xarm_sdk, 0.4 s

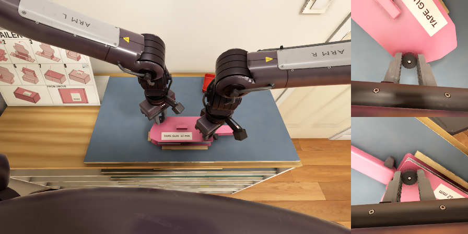R 384 -84 81, 0 0 -100, -69 73 0, 24. L 429 94 82, 0 -1 -100, -76 65 0, 24. Base. Camera 124 7 585, 53 5 -84, 10 -99 0
right.set_servo_cartesian([383.8, -83.7, 81.1, -179.9, 0.0, -136.8])
right.set_gripper_position(186)
left.set_servo_cartesian([428.8, 93.9, 81.8, -179.8, -0.4, -130.7])
left.set_gripper_position(184)
base.move(0.0, 0.0, 0.0)

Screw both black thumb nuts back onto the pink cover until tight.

right.set_servo_cartesian([384.0, -84.1, 78.5, -180.0, 0.0, -160.5])
right.set_gripper_position(302)
left.set_servo_cartesian([428.1, 94.1, 79.2, -180.1, -0.1, -154.0])
left.set_gripper_position(300)
base.move(-0.2, -0.1, 0.0)
